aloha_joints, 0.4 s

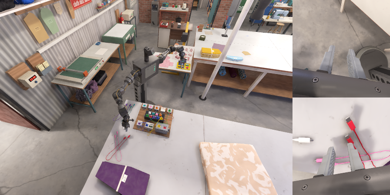R joints 57 74 -55 63 -76 -22 -6, 458 -749 979, 15 -27 -95, 97 -16 20, 27. L joints 98 107 -73 127 -79 18 86, 334 522 1165, 46 -27 -85, -50 -87 0, 27. Torso joints 833. Base. Camera 1161 -1066 2391, -48 45 -75, 69 72 -1
[1.717, 1.872, -1.279, 2.222, -1.377, 0.307, 1.504, 0.24, 0.998, 1.288, -0.968, 1.104, -1.318, -0.385, -0.111, 0.24, 0.833, 0.000, 0.000, 0.000]

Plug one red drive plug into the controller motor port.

[1.719, 1.874, -1.274, 2.228, -1.380, 0.309, 1.508, 0.24, 1.168, 1.017, -1.140, 0.697, -1.205, -0.557, -0.635, 0.24, 0.833, 0.000, 0.000, 0.001]
